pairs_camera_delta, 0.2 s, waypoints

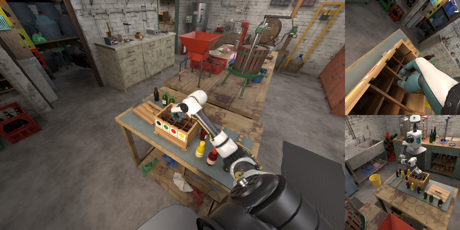R 32 30 763, 7 67 74, -85 -35 40, 1, tips 14 38 124, 24 55 126, 6 53 126, -10 43 56, -22 42 51. Base. Head -35 40. Camera 664, 2 -74 -67

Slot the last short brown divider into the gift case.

position x=+0 y=+11 z=+10 rotation rx=-0.9 ry=-0.4 rz=+0.5 grip=-1 thumb thumb_x=+1 thumb_y=+11 thumb_z=-4 index index_x=-2 index_y=-5 index_z=-2 middle middle_x=-1 middle_y=-6 middle_z=-3 ring ring_x=+0 ring_y=+0 ring_z=+0 little little_x=+0 little_y=+0 little_z=+0 | base forward=+0 left=+1 turn_left=+0.0 | head pan=+0.5 tilt=-0.1
